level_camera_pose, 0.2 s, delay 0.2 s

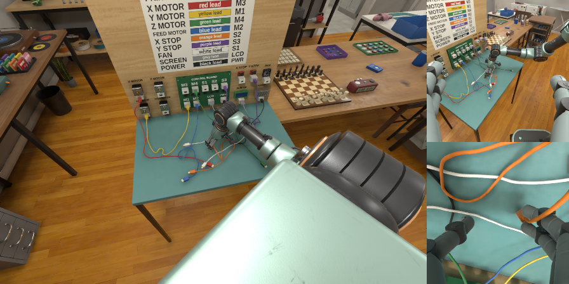R 17 691 556, -13 96 24, -72 7 -69, 58, tips 0 -38 145, 12 37 147, -12 37 147. L -351 192 113, 70 29 65, 68 0 -73, 126, tips 0 75 145, 12 -74 147, -12 -74 147. Base. Camera 746, 0 78 62, 100 0 0
R504673389487596524428507431058t500500500i500500500m500500500 L412548278570529565568500427126t500500500i500500500m500500500 B500500500

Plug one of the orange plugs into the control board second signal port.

R502663388475594522437501422058
